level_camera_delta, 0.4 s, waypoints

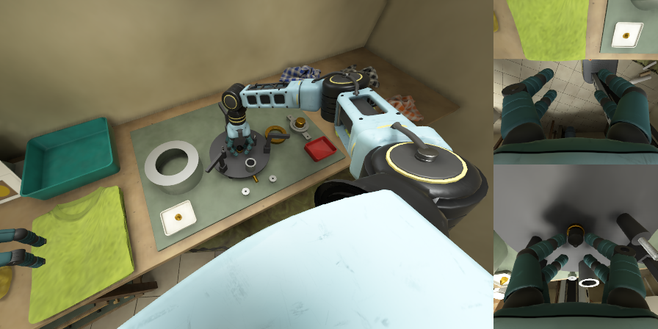R -25 590 423, 5 97 -22, 98 0 21, 24, tips 18 -20 131, 19 20 131, -19 20 131, -19 -20 131. L -407 352 12, 2 100 1, 89 -3 46, 62, tips 19 39 131, 19 -39 131, -19 -39 131, -19 39 131. Base. Head -34 59. Camera 665, 0 86 51, 100 0 0

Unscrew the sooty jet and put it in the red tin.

R500500500500500500491t500504500i500495500m500495500r500505500 L500500500500500500501t500500500i500500500m500500500r500500500 B500500500
